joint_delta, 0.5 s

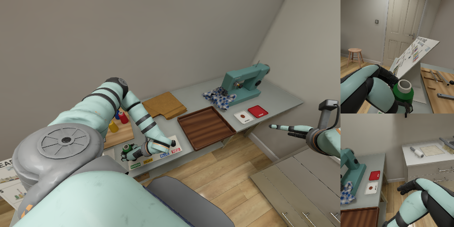R joints 74 71 -67 132 -158 94 -46, 470 -169 339, 45 59 -67, 49 -79 -36, 81, tips 13 -10 103, 18 89 104, 3 90 105. L joints 67 53 -115 126 -137 128 62, 159 356 146, 8 81 -58, 99 -10 -1, 36, tips 13 -10 105, 17 -57 105, 3 -59 105. Torso joints 335. Base. Head 32 47. Camera 82 42 683, 55 36 -76, 53 -85 -2

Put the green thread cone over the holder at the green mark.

L453466496427485459491485t501478496i500514496m500508498 B500500500
